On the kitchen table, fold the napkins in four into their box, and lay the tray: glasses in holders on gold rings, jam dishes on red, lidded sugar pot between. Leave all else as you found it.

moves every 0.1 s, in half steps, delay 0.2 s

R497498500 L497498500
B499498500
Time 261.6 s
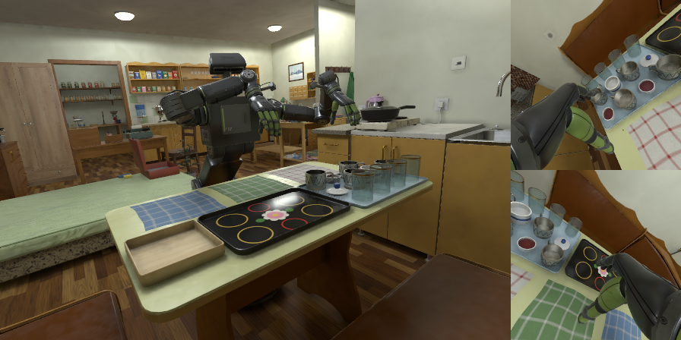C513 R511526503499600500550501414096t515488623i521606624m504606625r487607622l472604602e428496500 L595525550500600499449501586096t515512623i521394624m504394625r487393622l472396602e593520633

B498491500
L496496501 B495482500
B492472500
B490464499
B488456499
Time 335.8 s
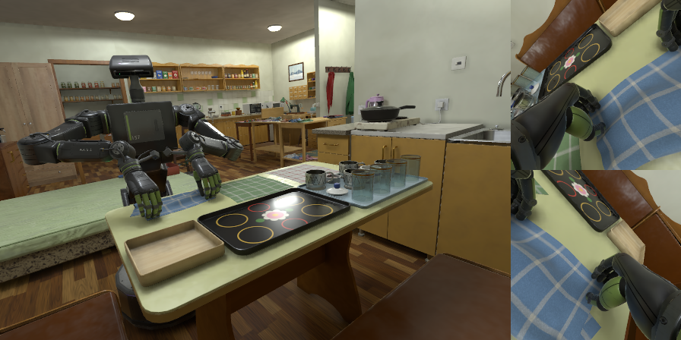C513 R410579456500600500576500435026t515525625i521566625m504566625r488567622l472569610e315523473 L448578490501600499436501577024t515473625i521434626m504434625r488433622l472431609e468551575

R498504501498500501500t500505500m500495500r500495500l500494500 Lt500495500i500505500m500505500r500505500l500506500
Rt500505500i500496500m500495500r500495500l500494499 Lt500495500i500506500m500505500r500505500l501506500
Rt500506500i500495500m500495500r500495500l500494499 Lt500495500i500506500m500505500r500505500l501506500
Rt500506500m500495500r500495500l500494500 Lt500494500i500506500m500505500r500505500l500506500
Rt501506500i500495500m500495500r500495500 Lt500494500i500506500m500505500r500505500l500506500
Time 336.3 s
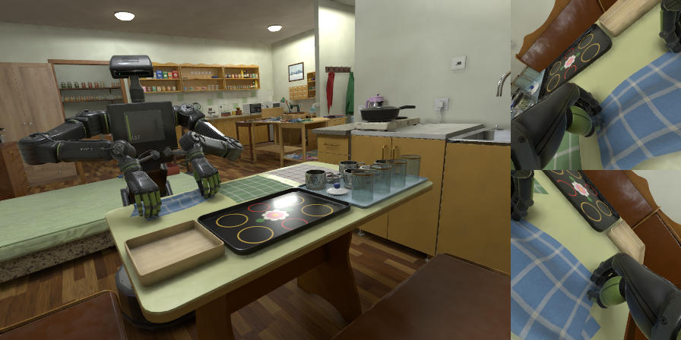C513 R410579456500600500576500435014t515531625i521561625m504559625r488559622l472560609e315523473 L448578490500600499436501577010t515467625i521441626m504442625r488440622l472440609e468551575

R498506501t501507499i500495500m500495500r500495500l501495500 Lt500494500i500506500m500505500r500505500l500506500
Rt501507499i500495500m500495500r500495500l501494500 Lt500492500i500507499m500506500r500505500l500506500
Rt500506500i500495500m500495500r500494500 Lt500491499m500506499r500505500
Rt500505500i500494500m500495500r500495500l500497500 Lt500488496i499506498m500504498r500506500
Rt500506500i500494499 L500506503t503470488i498515494m501508496
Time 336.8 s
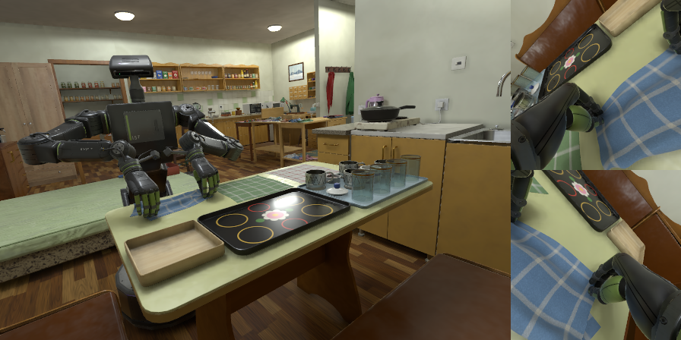C513 R410579456500600500576500435000t515538625i521554626m504552626r488552622l472552609e315523473 L447578490500600499436501577000t515463626i521448626m504447626r488448622l472448610e468551574

Rt500507499i500494498 Lt505454477i497524488m502514493
Rt501511496i499493498m500497498 L500504503t506449472i497527486m502516492
Rt503527488i498485494m501492496
R498504501t506540477i497477489m501488493 Lm503511494
R498504501t507542474i497476488m501488493
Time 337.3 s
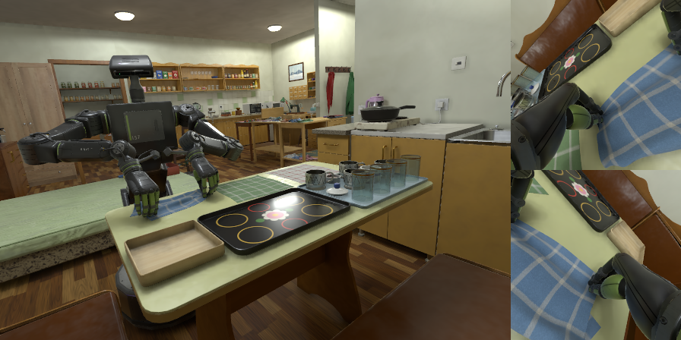C513 R410579456500600500576500435000t514542625i521550626m504548626r488547622l472549609e315523473 L447578490500600499436501577000t515459626i522449626m502453625r488454622l472451610e468551574

Rm501488493
R497504503i497476487m501488493 Lm502512493
R497504503t508538476
Lt506453473
R498506501i497476487
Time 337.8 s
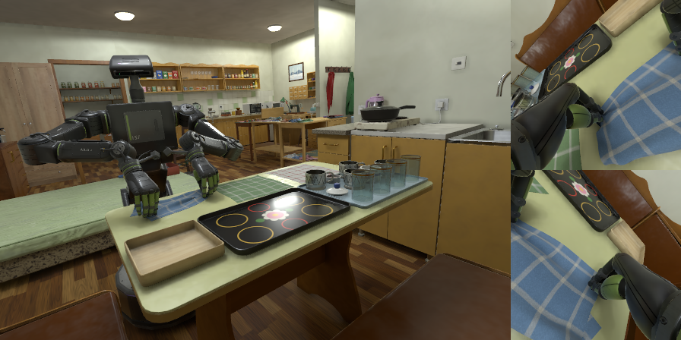C513 R410579456500600499576500435000t513547623i521549625m503547625r488547622l472549609e315523473 L447578490500600499436501577000t515458626i522448626m504453625r488454622l472451610e468551574

hold
R497506503
R500498500500500500500 L498498501500500500500
hold
hold
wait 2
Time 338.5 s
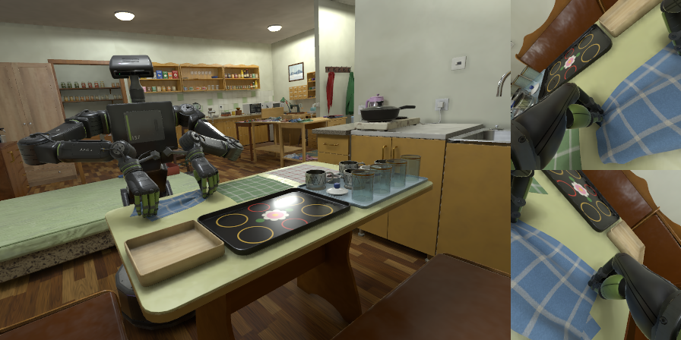C513 R410579456500600499576500435000t513547623i521549625m504547625r488547622l472549609e315523473 L447578490500600499436501577000t515458626i523447626m503452625r488454622l472451610e468551574

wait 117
R500496503500502500500t507535479i497478488m502489493
R500494503t506531482i497480490m501490494
R500490503500504500500t505522488i498486493m501495496r500502500l500502500
R500488503502506499500t503505497i499496498m500502499r500506500l499505500 L500498503
Rt501488501i500509501m499507499r500512500l499514501
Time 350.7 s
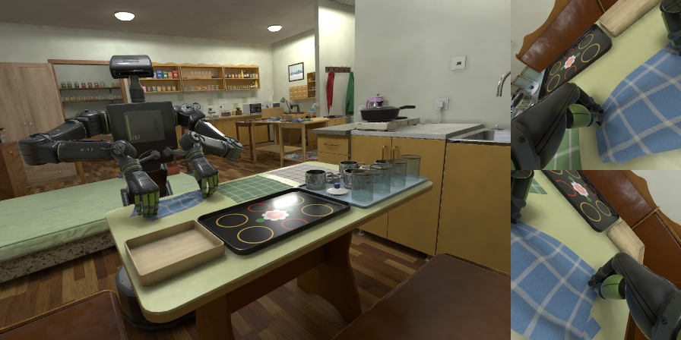C513 R410579456500600499575500434000t513548623i522550625m504547625r488547622l472549609e315523473 L447578490500600499436501577000t515457625i523447627m503452626r488454622l472451610e468551574

R500496503500502500500t501491501i500504499m500507500r500507500l500507500
Rt500485501i500510499m500513501r500508500l501507499
R500498503500502500500t500493501i499504500m500507501l501503499
Rt500491500i500508500m500509500r500508500l500508500
Rr500507500l500507500
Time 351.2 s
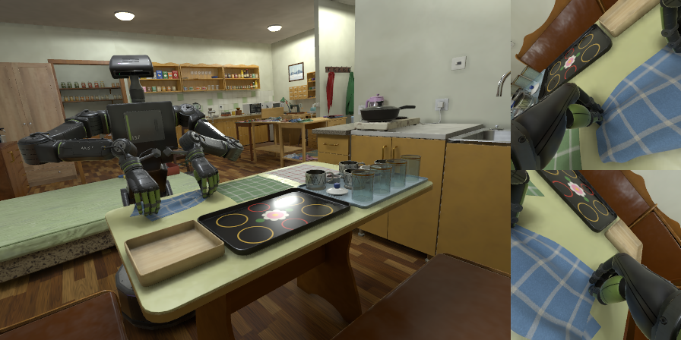C513 R411577456500600500573500432005t515537624i521557625m504556625r488557622l472560609e316523473 L448578490500600499436501577000t515457625i523447627m503452626r488454622l472451610e468551575

R500498503t500493500i500506500m500507500r500507500l500507500
R498498504500502500500i500505500r500505500l500505500
Rt500494500i500505500m500505500r500505500l500505500
Rt500495500i500505500m500505500r500505500l500505500
Rt500495500i500505500m500505500r500505500l500505500
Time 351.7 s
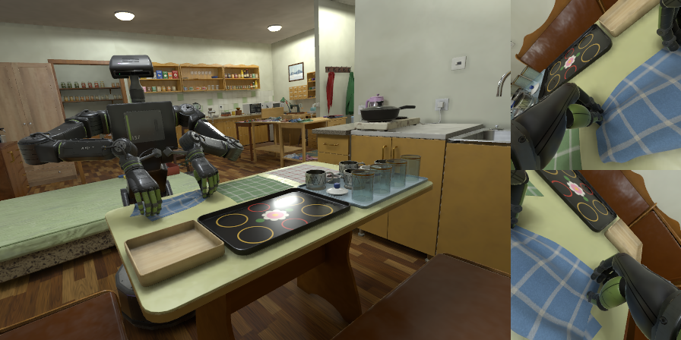C513 R411577457500600500572500431026t515526624i521567625m504568625r488568622l472570609e316523473 L448578490500600499436501577000t515457625i523447627m503452626r488454622l472451610e468551575

R500496503500502500500t500495500i500505500m500505500r500505500l500505500
Rt500495500i500505500m500504500r500504500l500504500
Rt500495500i500505500m500505500r500505500l500505500
Rt500496500i500504500m500504500
R500500503t501497500m500503500r500503500l500503500
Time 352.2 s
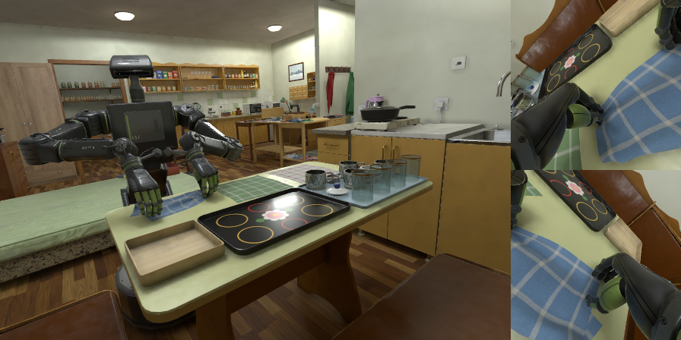C513 R410577457500600500572500430041t515519624i521575625m504575625r487576622l472578609e316523473 L448578490500600499436501577000t515457625i523447627m503452626r488454622l472451610e468551575

R500502503500502500500
R500504503
R500504500
hold
R498500501
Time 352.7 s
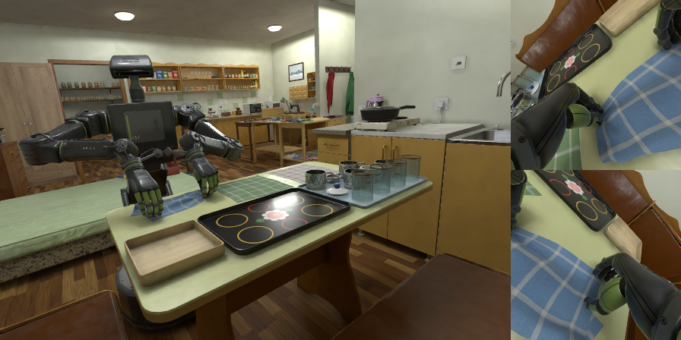C513 R411578457500600500571500430049t515515624i521579625m504579625r487580622l472582609e316523474 L448578490500600499436501577000t515457625i523447627m503452626r488454622l472451610e468551575

hold
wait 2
R500500503
R500506503
R498508501
R498510501
